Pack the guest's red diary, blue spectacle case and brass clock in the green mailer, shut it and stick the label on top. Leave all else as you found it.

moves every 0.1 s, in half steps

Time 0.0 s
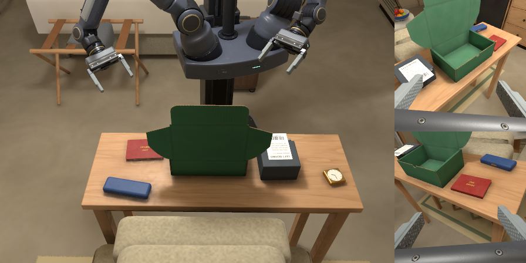C547 R427707501553548431418510444110e436612547 L565686495438547437432507573110e617595576

R502498501 L502500501
B501496494
B505487480
B509475463
B512465448
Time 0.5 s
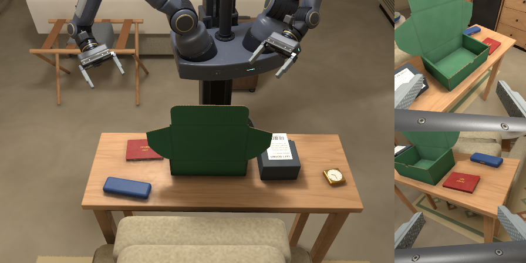C547 R415707506548549427414510450110e429612550 L551686489433547442438507578110e611595568

B513459440
B513459440
B511465447
B509473458
B505485477
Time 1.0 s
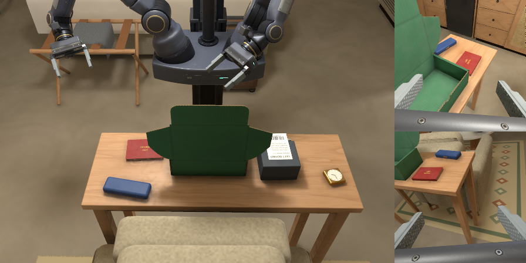C547 R383707521533548419406510468110e406612563 L514686478424547456454507589110e587595543

hold
hold
L503498502
hold
hold
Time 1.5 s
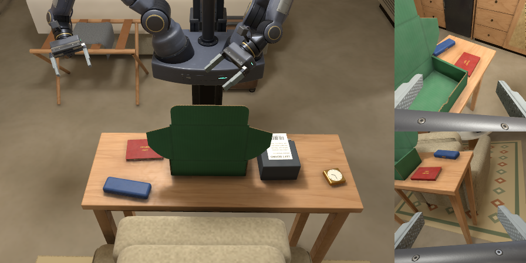C547 R383707521533548419406510468110e404612564 L514686478423547457454507589110e586595542

hold
hold
R535520479497498512500 L549498493507492500500
R566542456496494526500 L594496486513486499496
R584548447495492530500 L617496480515482498500
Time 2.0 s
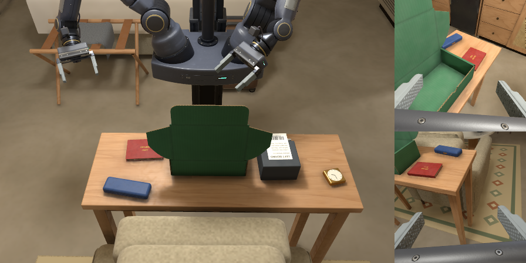C547 R392713515529550419406498465110e405611563 L526685476427550454448502586110e588595547

R581544447498492529500 L614496478515478495495
R582542446503492528500 L610492468513474491500
R585538445506490528500 L607490462510472488500
R586532443507488526500 L604490452511470483500
R581526443511486524500 L595490444511468483495
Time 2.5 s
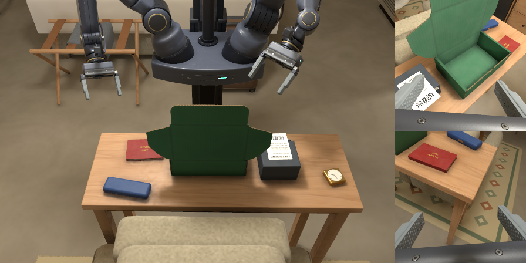C547 R414724499523560423413477456110e405612558 L555683466445563444429500570100e591595557

R583520441514484523500 L588494433512470481500
R583518437514482523500 L584500423512474481500
R579514436515480521500 L577514421512478484500
R580510434518476521500 L572528420515480488495
R571506436518474516500 L568548430513480494500
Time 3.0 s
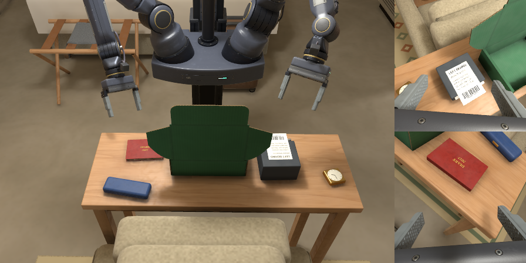C547 R436728482523575438429469436110e408611545 L576687445467576444415503553095e589596543

R562504440519472512500 L565562442509476496500
R553504446518470509500 L563570453504472498500
R540502452516470505500e444552495 L557570463500468500500
R530502457516470501500e410588511 L552566471496466502500
R523498460514470497500e412602508 L547562478494464501497
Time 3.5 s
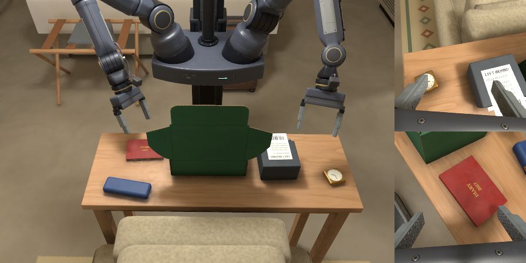C547 R448729468534585459452478415110e400621538 L592706433484577438404502528095e591603524

R520496468510472495500 L540554485494468501500
R515496476508478495500 L531540492494476501500
R511496483508482495500 L525532494496480500500
R510496485506484494500 L522530495497482501500
R509498482507482493500 L525536494496478502500
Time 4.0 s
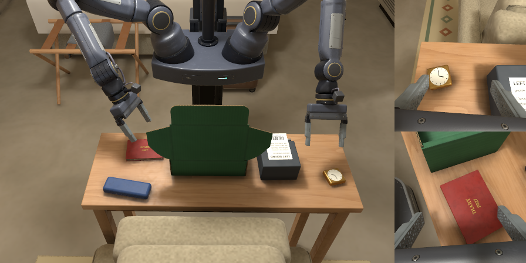C547 R451729462545585473468486406110e389639536 L600717430497575434400502506092e605613521

R510500480508476491500 L530540493494474501500
R512498477508472491500 L537542490492470502500
R509496475509470489500 L536544488492466502500
R509496475510468488500 L534542491492468502497
R508498477510468488500 L517520496494484501500
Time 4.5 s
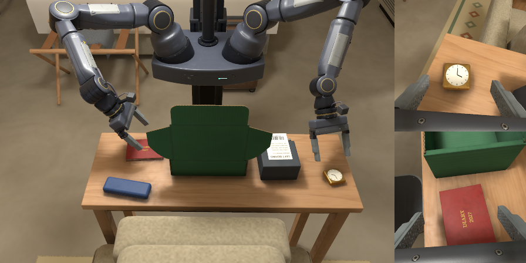C547 R454728455558581495495497400110e387655527 L609728427515571431402500479092e625633521

R506498483508472488500 L506504502497496501497
R503498492504486493500 L501498503500500500497
L499498502500500500500
R499498502
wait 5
R500498504 L500498504
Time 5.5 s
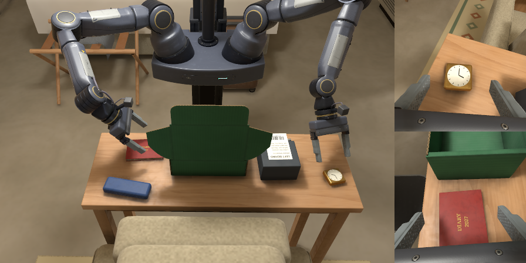C547 R454728453561579503504500400110e389661521 L609728427515571431402500478089e626635521

hold
hold
hold
R518522502
R534546503
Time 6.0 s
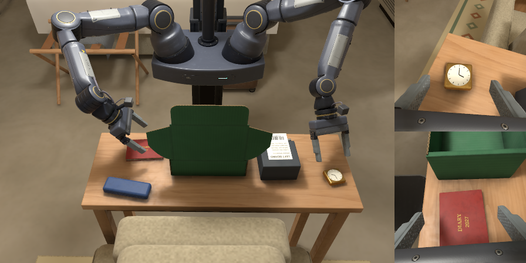C547 R455730453561579503504500400110e389662521 L609728428515571431402500478089e626635521

R536550504
R531544503
R522534502
R517526504500500500460
R508516503498500499460
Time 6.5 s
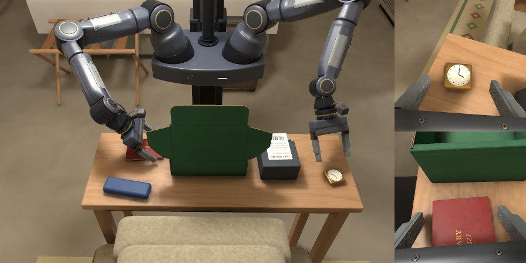C547 R463741453562579503504501400110e391669516 L609728428515571431402500478089e626635521

R503506502498500499460
hold
R500498500500500500460
R499498502500500500490
R501498503500500500490
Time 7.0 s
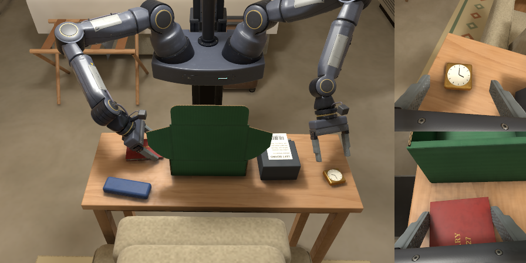C547 R463742453562578502504500400090e391669516 L609728428515571431402500478089e626635521

R501498503500500500490
hold
hold
R500494500
R500476500
R499456502
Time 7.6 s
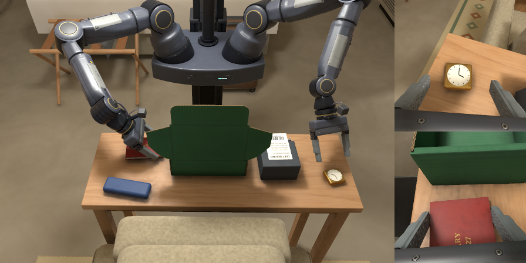C547 R463739453562578502504500400090e391668517 L609728428515571431402500478089e626635521

R501442503
R501438503
R501456503
hold
R499498502500500500500
hold
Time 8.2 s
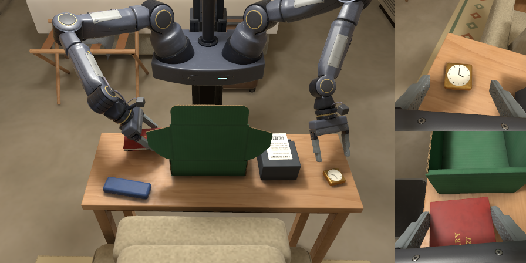C547 R463729453562578503504500400090e390662518 L609728428515571431402500478089e626635521

R502490501
R515456498
R531418496
R548404495500502500500e525440487
R562408492
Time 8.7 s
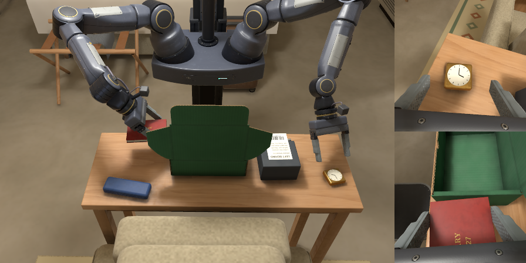C547 R469715452562579502503500400090e393653517 L609728428515571431402500478089e626635521

R570412490500502500500
R573420490500502500500
R583436489500504500500
R594456486500504500500
R597492486500504500500
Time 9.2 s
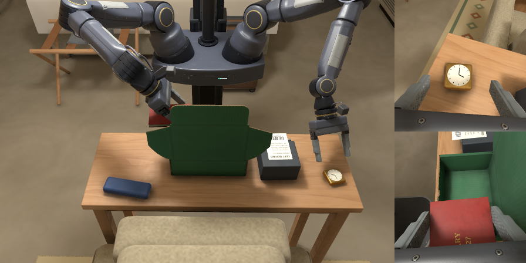C547 R491696449561579501501501400090e405643508 L609728428515571431402500478089e626635521

R597526486498504499500
R590552486498504499500
R580568489
R569578489500502500500
R554584489
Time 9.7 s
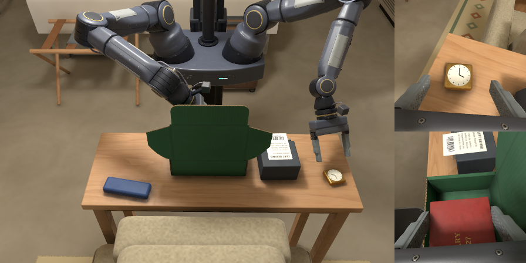C547 R515711445562579500498501400090e419650494 L609728428515571431402500478089e626635521

R530588490497502501500e528542471
R509592494e516546479
R498596496e508554484
R496590500e506554487
R496566502
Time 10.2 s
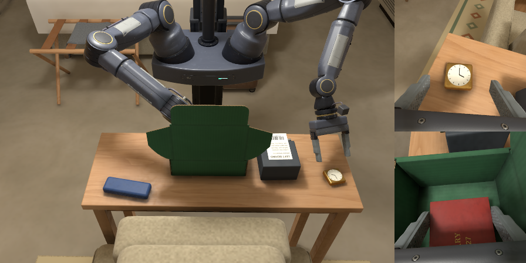C547 R519736443562579499498500400090e424663488 L609729428515571431402500478089e626635521

R498538503500502500513
R499518502
R499506502500500500500
hold
hold
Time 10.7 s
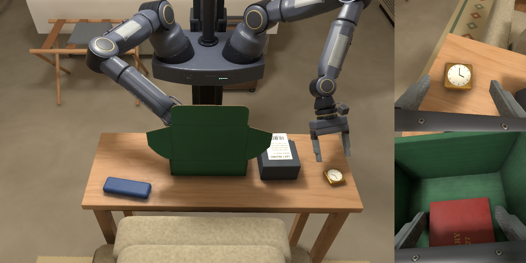C547 R519741443562579498497500400103e424666487 L609728428515571431402500478089e626635521

hold
hold
R498454503
R500410504
R498390506
R495398508500500500497
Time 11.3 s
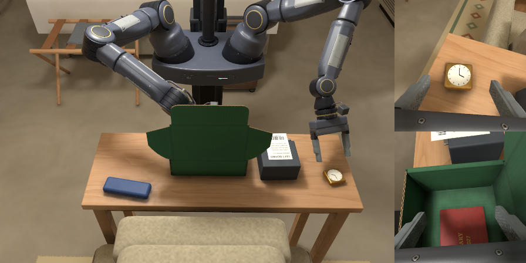C547 R519723443562579498497500400103e423657490 L609728428515571431402500478089e626635521

R477412521
R454434535501502498500
R431460549500504496500e436464556
R419484557500506496500
R413492558500506496492
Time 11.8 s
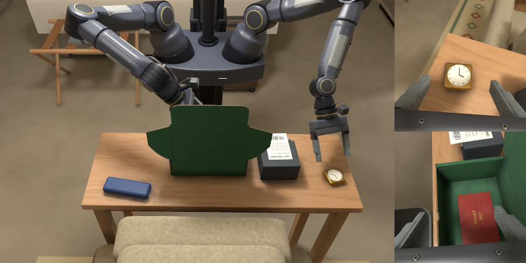C547 R503711455563577496493500400094e409646503 L609728428515571431402500478089e626635521

R409494554500504496491
R405500534499504494500
R402506513499506494500
R402512487500506496500
R407516464500506496497
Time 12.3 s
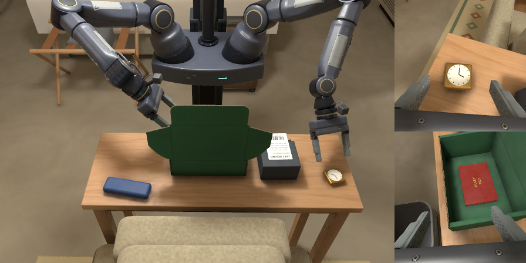C547 R478712458566574492488500401088e392649522 L609728428515571431402500478089e626635521

R417520445
R426522434499504497500
R433524427499504497500e504542474
R436524421499504497500e513540465
R440524419500504500500
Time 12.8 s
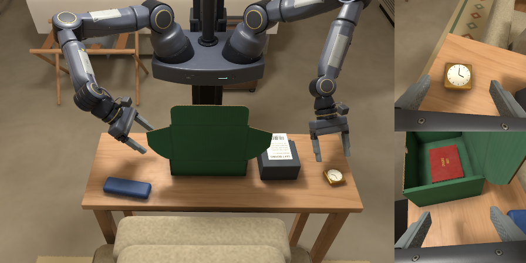C547 R458719438568572489484500401088e391661518 L609728428515571431402500478089e626635521

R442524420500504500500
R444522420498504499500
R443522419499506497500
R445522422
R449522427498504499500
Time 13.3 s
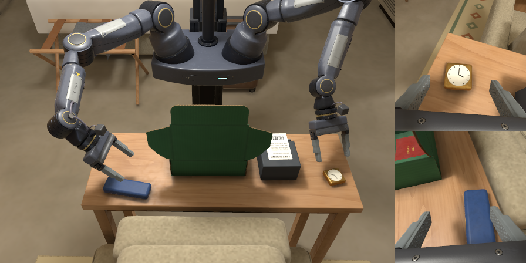C547 R443725417569571487481501402088e400672504 L609728428515571431402500478089e626635521

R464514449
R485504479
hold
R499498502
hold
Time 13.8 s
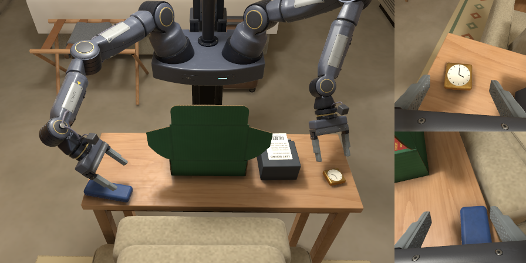C547 R439727412569571486480500402088e407676498 L609728428515571431402500478089e626635521

hold
R499498502501500503500
R481496500504500517500
R463492498507502530500
R456490495507502538500
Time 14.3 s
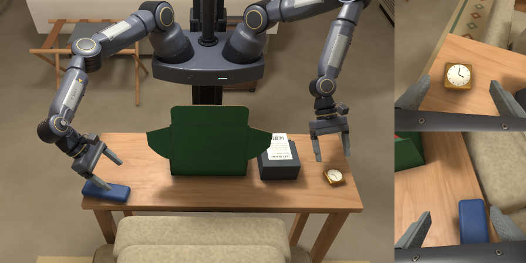C547 R434726411558581488480500402088e409672496 L609728428515571431402500478089e626635521

R454490497507500538500
R454490497507500538500
R457496496508500536500
R482524498505500522500
R508556498
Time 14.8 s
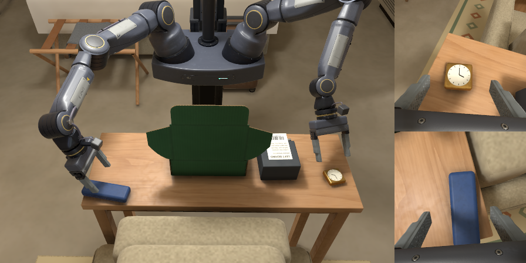C547 R426728410534594493480500402088e416667492 L609728428515571431402500478089e626635521

R517566499
R517558499
R512544500499500502500
R509532501499500502460
R506518502500500500460
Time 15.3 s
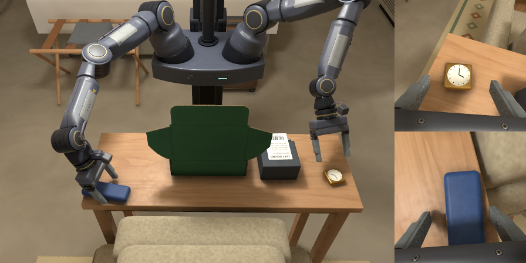C547 R429742409533594493480500402088e417674491 L609728428515571431402500478089e626635521

R503506502500500500460
R501500503
R499498502500500500460
R499498502500500500460
R501498503498500499490
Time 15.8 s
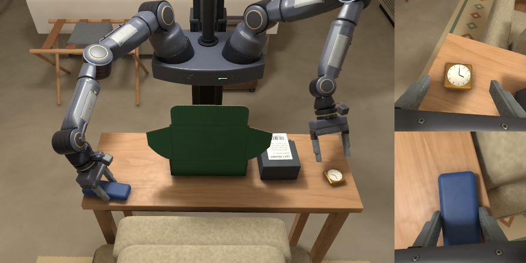C547 R429742409533594493480500402053e418675490 L609728428515571431402500478089e626635521

R501498503498500499490
R501498503500500500490
hold
R501494503
R499476502
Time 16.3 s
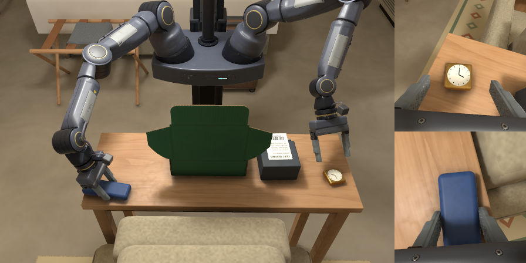C547 R429741409533594493480500402053e418674490 L609728428515571431402500478089e626635521

R499456502
R501440503
R502436504
R502458504
hold
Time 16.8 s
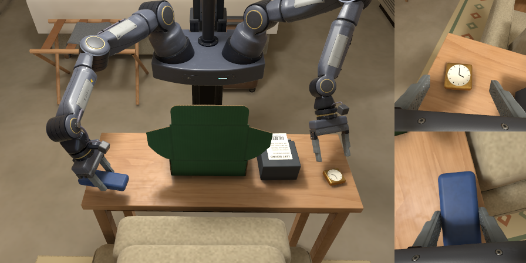C547 R430729409533594493480500402053e417667491 L609728428515571431402500478089e626635521

R499498502
hold
R498492506
R499460523
R499426542e458434540
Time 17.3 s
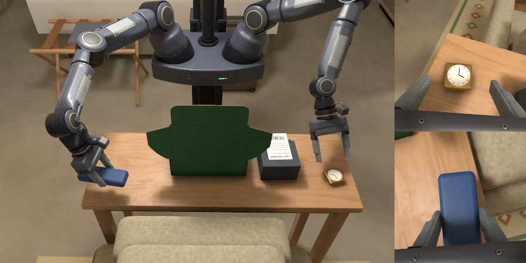C547 R429724412533594493480500402053e414665493 L609729428515571431402500478089e626635521

R500420567e444422559
R503430585501498498500
R505440593501496498500
R511442595501496498500
R524444593501496498500
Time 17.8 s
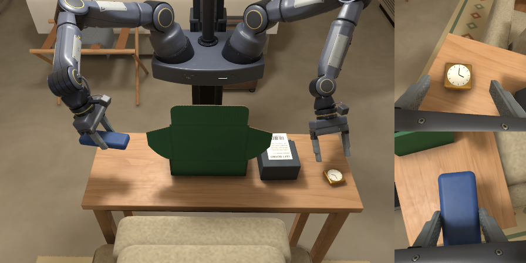C547 R431706434533594493482500402053e400644513 L609728428515571431402500478089e626635521

R540450587501496498500
R559458583500496500500
R573466575500496500500
R585476564501496498500
R594484553501496498500
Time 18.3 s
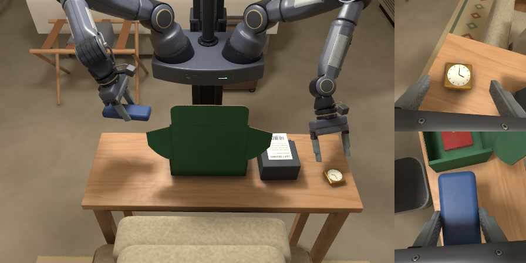C547 R449698454534594495485500401053e398630527 L609728428515571431402500478089e626635521

R598488548500494500500
R598486543
R603486539501496498500
R603488532501494498500
R604488526500494500500
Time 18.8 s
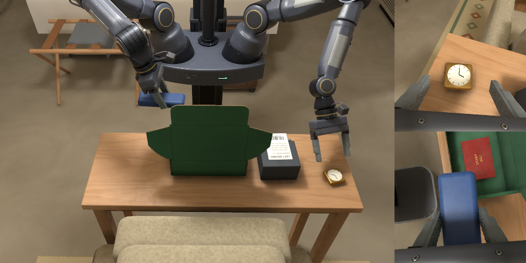C547 R477695464534594497490500401053e405624524 L609728428515571431402500478089e626635521

R605488522500494500500
R604488516498494499500
R606492508498492499500
R601508493500494500500
R589526479501494498500
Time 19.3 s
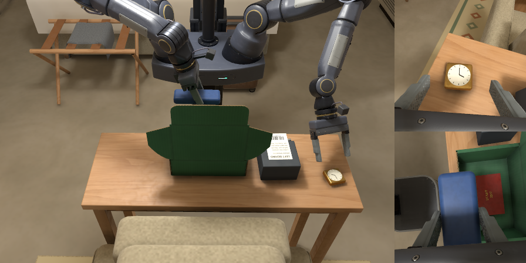C547 R505695465533594499496500400053e419624509 L609728428515571431402500478089e626635521

R561550460
R530570446498498499500
R508580443
R498586447
R494588461
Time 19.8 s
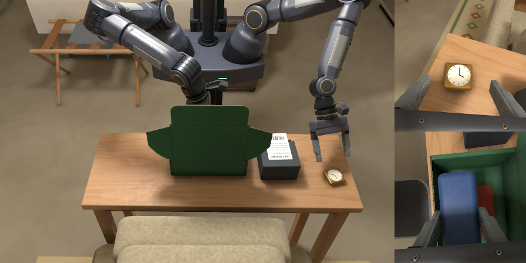C547 R512715451534594500497501400053e428638494 L609729428515571431402500478089e626635521

R495590478
R496590491
R497582498
R497562501
R497538501500500500513
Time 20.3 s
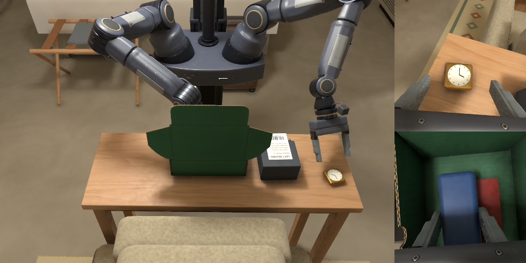C547 R512737449534594499497500400053e430650488 L609729428515571431402500478089e626635521

R497516501
hold
hold
R498498503
hold
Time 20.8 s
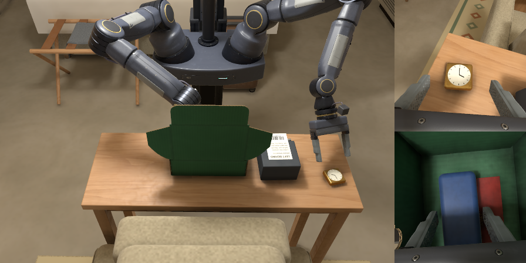C547 R511738449534594500497500400066e430652488 L609728428515571431402500478089e626635521

hold
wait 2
R499456502e501470510 L505522484
R500412504e497448519 L510542466
R501394506 L513550461500498500500
R493400507499500497494 L510542466
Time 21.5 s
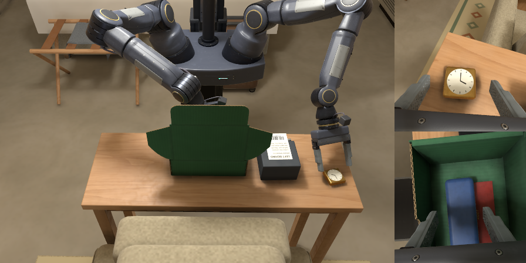C547 R511723449534594499497500400066e430643491 L611736422515571431403500478089e626642516

R466418505495498490500 L505532477
R436436504492496483489 L502524485500500500460
R415452500491494477500 L500512493500500500460
R409460497489494476488 L498502499498500499460
R407462493490496479500 L499498502
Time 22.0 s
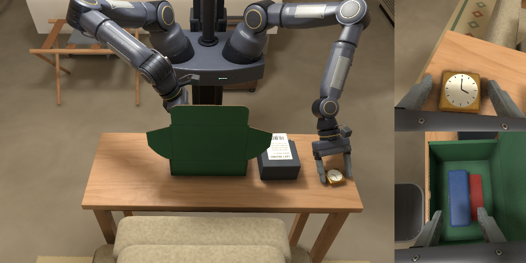C547 R495707449548587494500493400050e410639505 L612742417516571431403500478075e627649512

R408462491493498481495 L499498502500500500460
R411462486496498483500 L500498500500500500460
R406462483497498486495 L502498501500500500490
R409464480499498490500 L499498502500500500490
R411464472502498494493 L499498502500500500490
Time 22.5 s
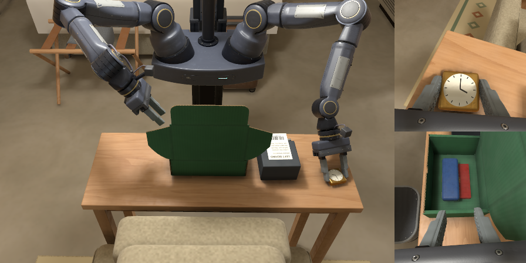C547 R470697445560580491501488401040e396645518 L612742417516571431403500478055e627649512

R419466460506500499500 L499500502
R430470446511502502490 L501496503
R463482427516504505500 L501478503
R497494420516506508500 L499456502
R510500447510506506500 L500440500
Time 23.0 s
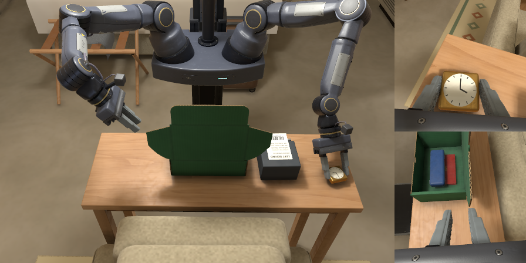C547 R456691428559581498499499400023e404649506 L612738417516571431403500478055e625644513

R506500483 L501436503
L500454504
R501500503499500502500
L500498500
hold
